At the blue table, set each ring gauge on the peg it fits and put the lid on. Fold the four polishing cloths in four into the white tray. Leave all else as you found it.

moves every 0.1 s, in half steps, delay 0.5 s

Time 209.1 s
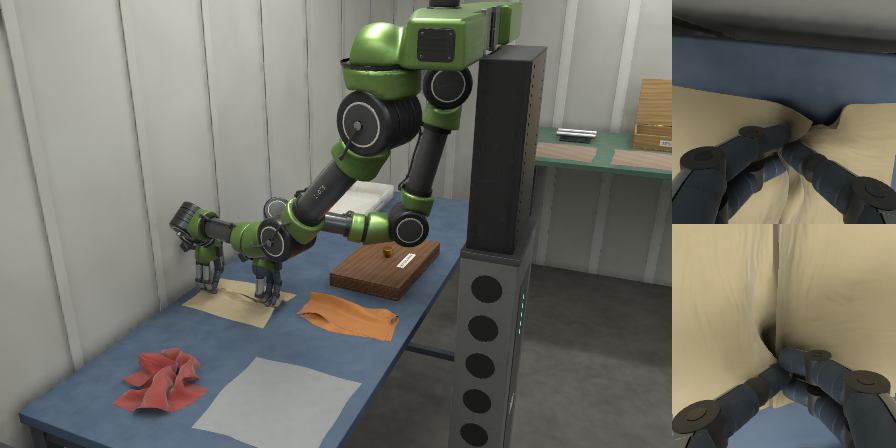C522 R450705608501600501542499591000t500495645i512505647m488505646e543658623 L409705628500600499542501591000t500507646i512496646m488496647e470638560

R500470498 L502470498
R502480498 L502480498
hold
L502496500
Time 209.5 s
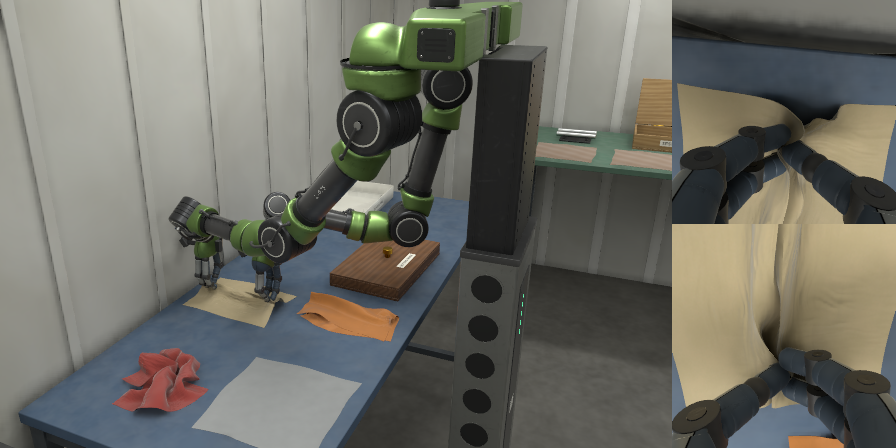C522 R450702608501600501542499591000t500495645i512505647m488505646e543658623 L409701628499600499542501591000t500507646i512496646m488496647e470638560

R502498500
hold
hold
hold
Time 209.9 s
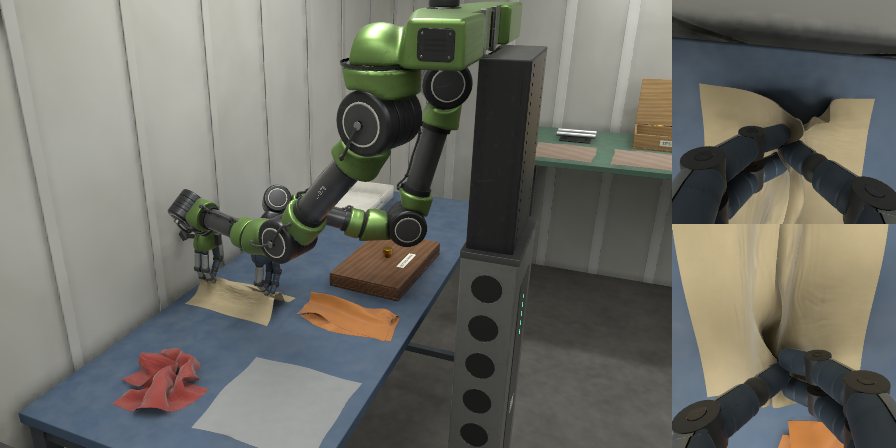C522 R450697608501600501542499591000t500495645i512505647m488505646e542657623 L409697628499600499542501591000t500507646i512496646m488497647e470638559

R500482494 L500480494
R498464488 L498462488
R495450482 L495448484
R497446482 L495448482
R495446482 L493446482
R495446482 L493446482
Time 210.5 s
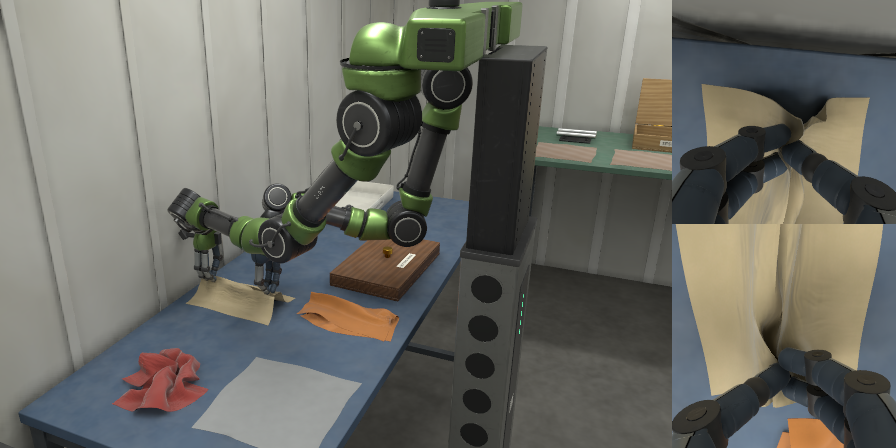C522 R450697608501600501542499591000t500495645i512505647m488505646e542657623 L409696628500600499542501591000t500507646i512496646m488497647e470638560

R495446482 L493446482
R497446482 L495446484
R497446482 L495446484
R497450484 L495450484
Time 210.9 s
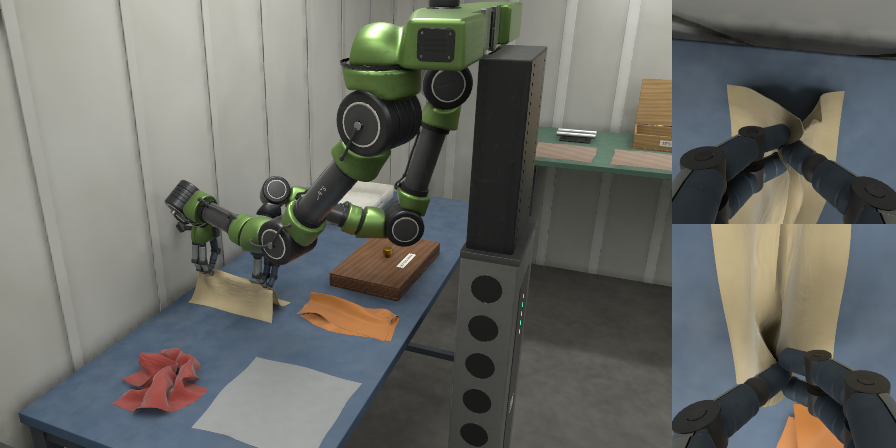C522 R450690606501600501542499591000t500495645i512505647m488505646e540657623 L408689626499600499542501591000t500507646i512496646m488497647e470639559

R500464490 L498464488
R500480494
hold
hold
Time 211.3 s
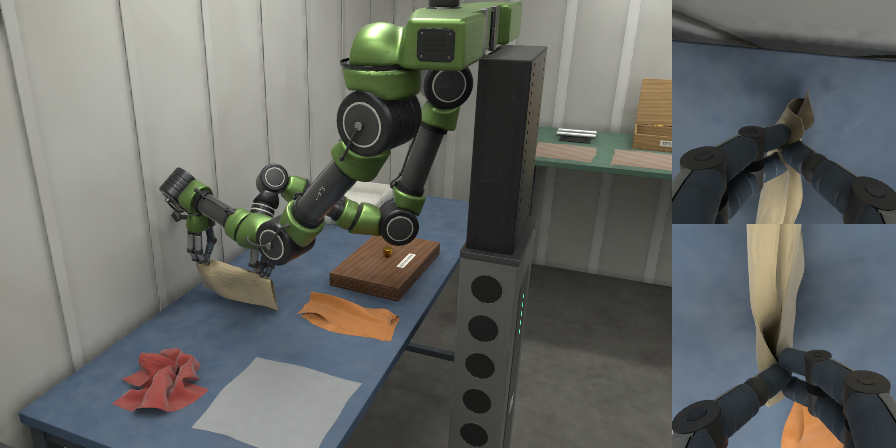C522 R448680603501600501542499591000t500495645i512505647m488505646e536656622 L407680623499600499542501591000t500507646i512496646m488497647e469638558

hold
hold
hold
hold
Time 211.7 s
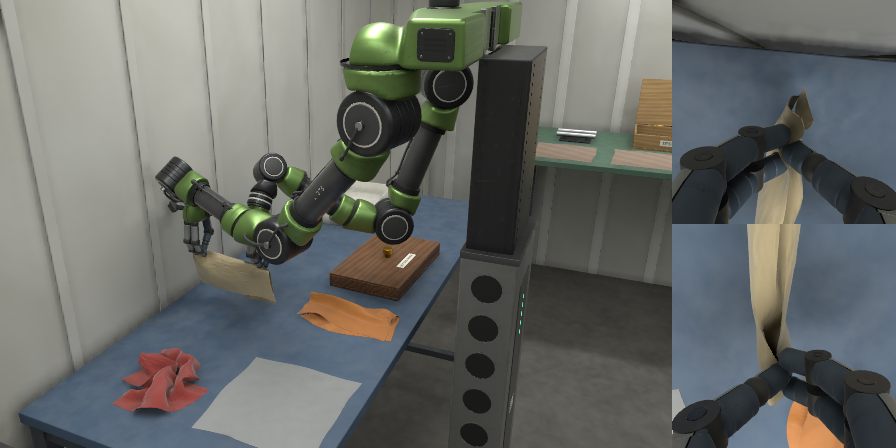C522 R448674601501600501542499591000t500495645i512505647m488505646e533655621 L406674621499600499542501591000t500507646i512496646m488497647e468638557

hold
hold
hold
hold
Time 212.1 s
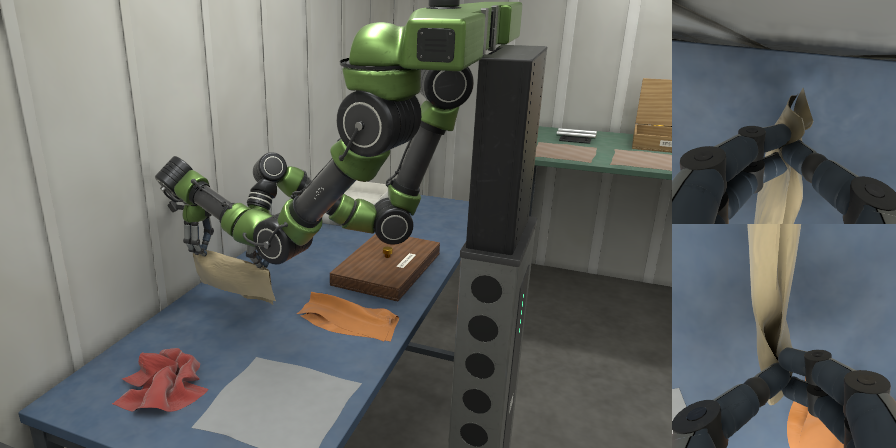C522 R448674601501600501542499591000t500495645i512505647m488505646e533655621 L406674621500600499542501591000t500507646i512496646m488497647e468638558

hold
hold
hold
R508508496496500502500 L506506494494500502500
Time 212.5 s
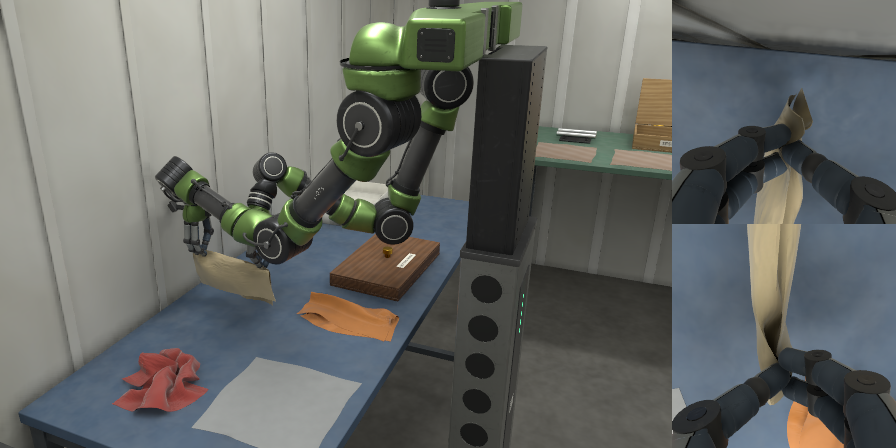C522 R448674601501600501542499591000t500495645i512505647m488505646e533655621 L406674621500600499542501591000t500507646i512496646m488497647e468638558

R514516492490500506500 L512514490490500504500
R520522487484500507500 L518520487486500506500
R520522487482502509500 L520520487486500506500
R520520491484500509500 L520520491486500506500
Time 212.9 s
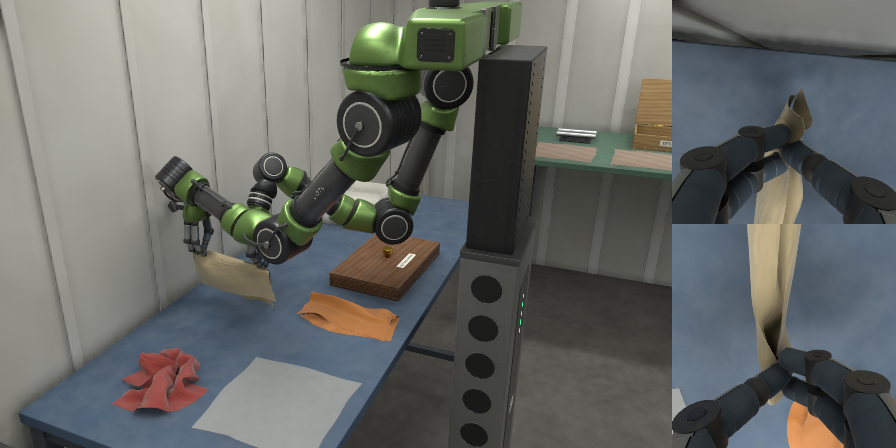C522 R448674601501600501542499591000t500495645i512505647m488505646e533655621 L406674621500600499542501591000t500507646i512496646m488497647e468638558

R518520497486500506500 L518522495488500506500
R516520505488500506500 L516520505490500506500
R514518514488500504500 L514518514492500504500
R515518520490500504500 L515516520492500504500
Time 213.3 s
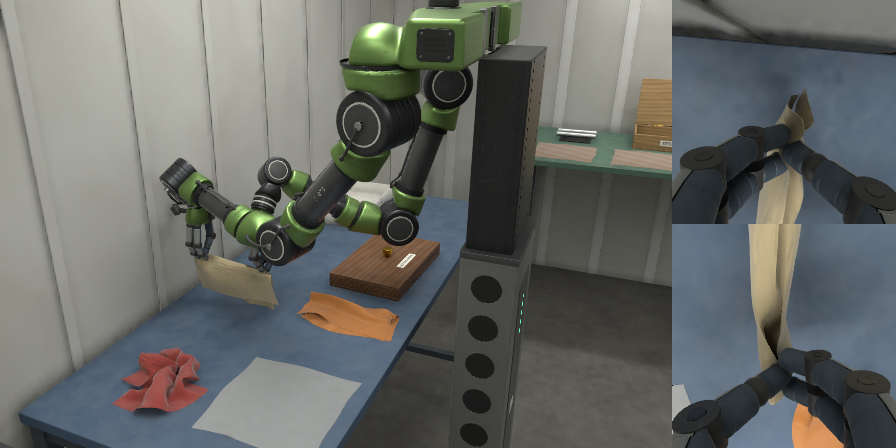C522 R450676599498600495542506591000t500495645i512505647m488505646e536656622 L407676619497600493542507590000t500507646i512496646m488497647e469639558

R515516523490500504500 L515516523492500504500
R515518525492500504500 L513516526492500504500
R515518525492500504500 L515518527492500504500
R515522527492500504500 L513520526494500504500
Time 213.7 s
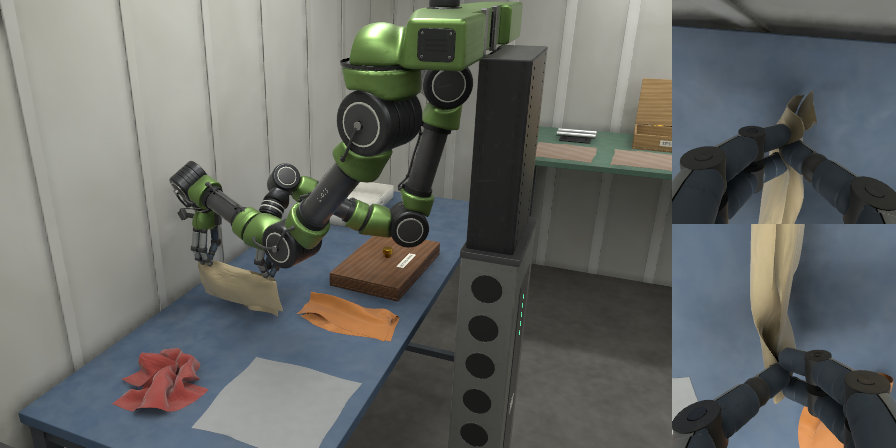C522 R452680599494599487542515590000t500495645i512505647m488505646e543658623 L410680619493599486542515590000t500507646i512496646m488497647e472640558

R513522528492500504500 L515522525494500504500
R515522527490500504500 L513522526494500504500
R513522528492500504500 L515522527492500502500
R515524527492500504500 L515520527492500504500
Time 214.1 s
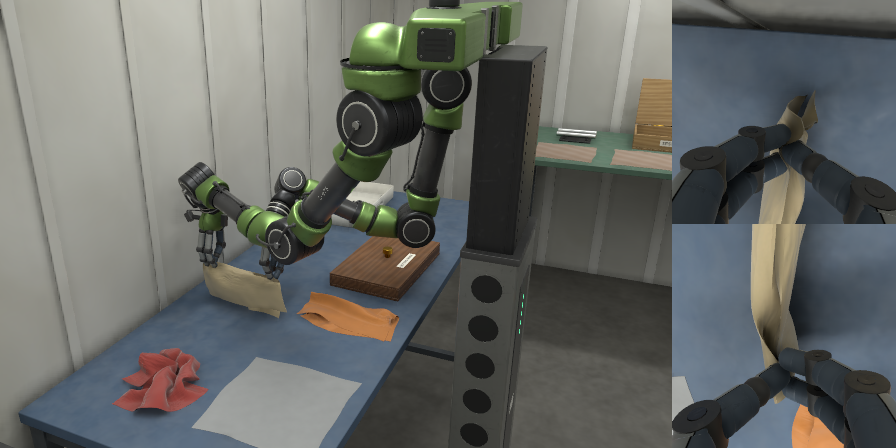C522 R454683603491598481541521589000t500496645i512505647m488505646e548659624 L412683623491598481541520589000t500507646i512496646m488497647e474640561

R515524527492500504500 L515520527492500504500
R515522527490500504500 L515522527494500504500
R515522525490500504500 L515522527494500504500
R515522525492500502500 L515522525494500504500
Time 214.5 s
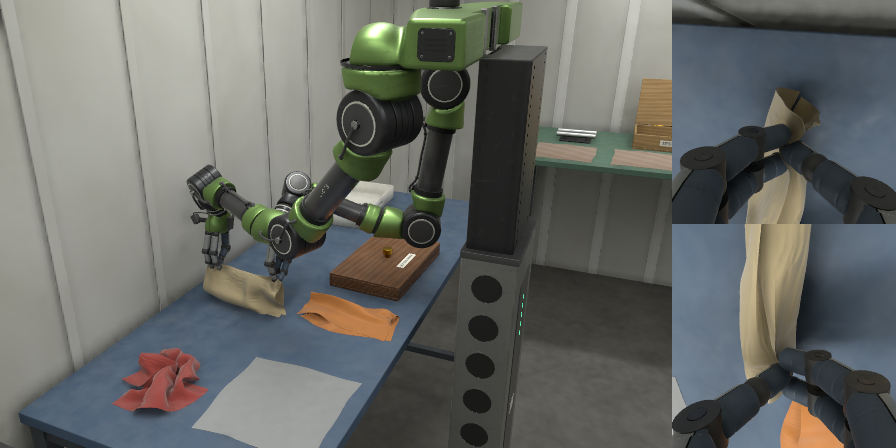C522 R456687608489596476541527587000t500496645i512505647m488505646e553659625 L414687628489597477541525588000t500507646i512496646m488497647e475639564

R513522526492500502500 L515520523492500504500
R513520524492500504500 L513520522492500502500
R513520522492500504500 L513520524494500502500
R513520522492500504500 L513520522494500502500
